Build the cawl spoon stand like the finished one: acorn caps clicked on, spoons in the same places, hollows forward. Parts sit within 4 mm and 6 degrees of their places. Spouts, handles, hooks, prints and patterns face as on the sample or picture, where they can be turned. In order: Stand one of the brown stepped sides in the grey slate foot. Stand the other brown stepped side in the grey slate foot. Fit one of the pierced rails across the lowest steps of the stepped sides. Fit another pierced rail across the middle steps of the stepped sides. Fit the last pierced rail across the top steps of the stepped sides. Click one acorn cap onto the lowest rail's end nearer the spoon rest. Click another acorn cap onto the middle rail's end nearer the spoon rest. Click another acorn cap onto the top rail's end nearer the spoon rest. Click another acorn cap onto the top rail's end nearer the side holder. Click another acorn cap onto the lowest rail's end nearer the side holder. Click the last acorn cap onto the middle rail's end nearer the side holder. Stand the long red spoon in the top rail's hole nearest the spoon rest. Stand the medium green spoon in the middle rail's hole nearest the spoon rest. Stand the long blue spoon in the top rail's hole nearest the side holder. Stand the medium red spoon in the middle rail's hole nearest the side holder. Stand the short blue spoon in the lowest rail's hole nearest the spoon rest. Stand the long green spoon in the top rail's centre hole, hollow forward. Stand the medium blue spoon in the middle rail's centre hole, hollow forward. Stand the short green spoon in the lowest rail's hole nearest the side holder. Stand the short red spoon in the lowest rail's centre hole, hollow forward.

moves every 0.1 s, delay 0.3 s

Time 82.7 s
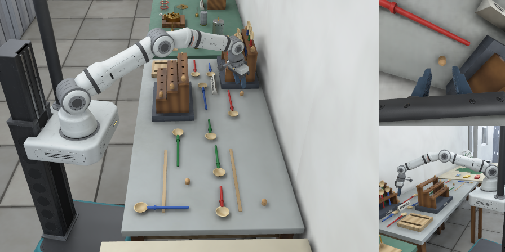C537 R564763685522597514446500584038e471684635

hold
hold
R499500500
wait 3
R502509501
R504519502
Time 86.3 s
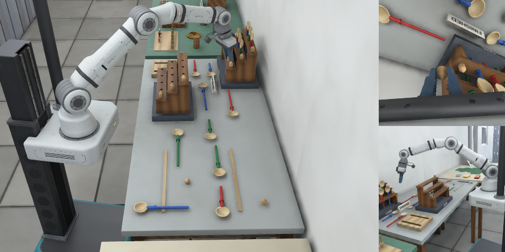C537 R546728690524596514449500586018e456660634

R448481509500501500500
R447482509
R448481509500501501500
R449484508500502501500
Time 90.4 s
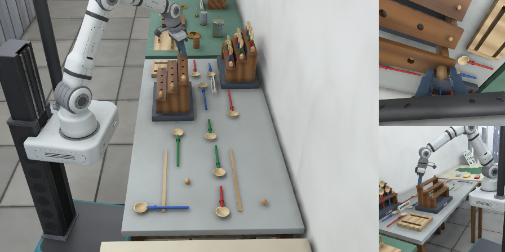C537 R493728700523596513454500589029e422633629

R494477494
R492473481500502501500
R493476466499503502500
R496486453499504502500
R498496447499504502509
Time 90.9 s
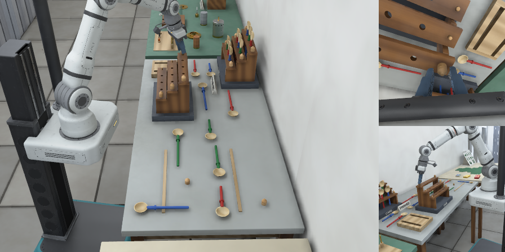C537 R492723699523596513454500589029e420631627

R498501445498504502500
R498501445498504502500
R498501445499504502500
R499501444499504503500
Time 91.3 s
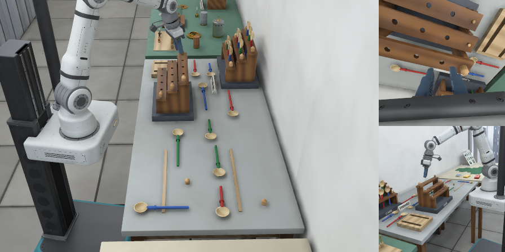C537 R490716680522597511459499591029e414625615

R499501444498504503500
R499501445498504502500
R499502445499504502500
R499503445499504502500
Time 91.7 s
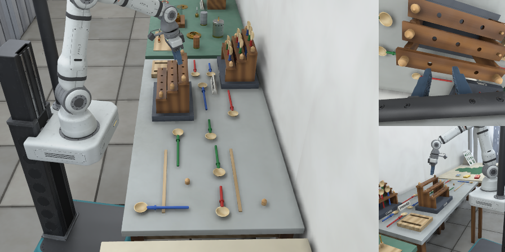C537 R490717653518598508465499594038e406621603

R501506445499504502500
R501508446498504502500
R502511446498503503500
R504512447499503502500
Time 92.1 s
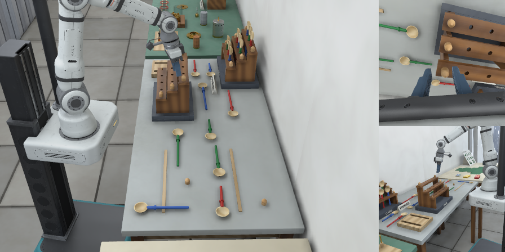C537 R489718632516599506470499595038e402620597

R505515447499504502500
R505517448499504502500
R506520449498504503500
R508522450498504502500
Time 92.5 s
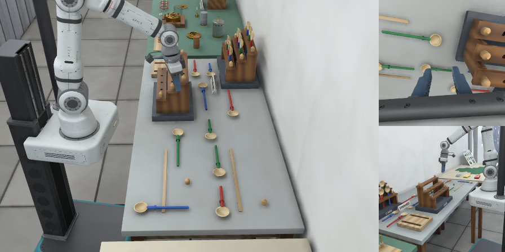C537 R490722609513599504474499597038e401620594

R508523450499504502500
R508523450499504502500
R509523451499504502500
R509524451499504502500
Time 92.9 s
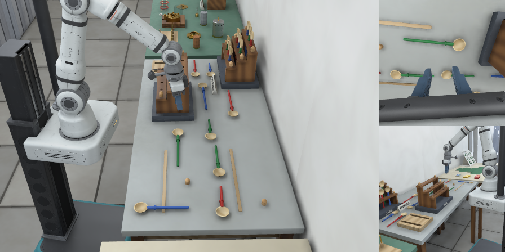C537 R492731587510599502480500598038e409621590

R509524450499504502500
R509524450499504502500
R508523451499504503500
R508523451499504503500
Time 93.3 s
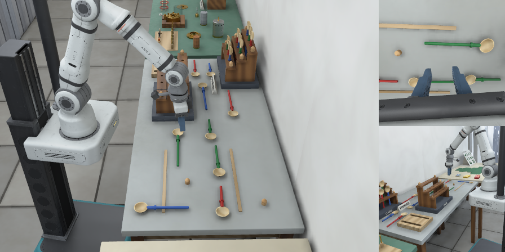C537 R495741566507600502486499599038e420625583

R508524451499503502500
R507525455499503502500
R505526471499503501500
R502525489
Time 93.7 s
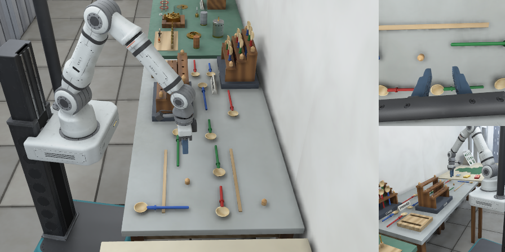C537 R499751544503600501492499600038e432632572

R500515498
R500505500499500500500
hold
hold
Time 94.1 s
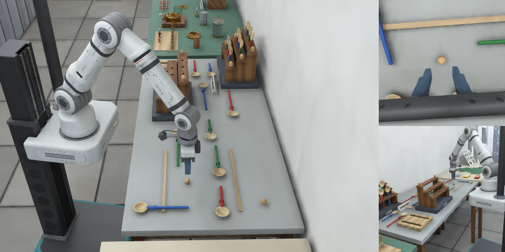C537 R501763531501600500496500600038e441639563

hold
hold
R500510500
R500520500
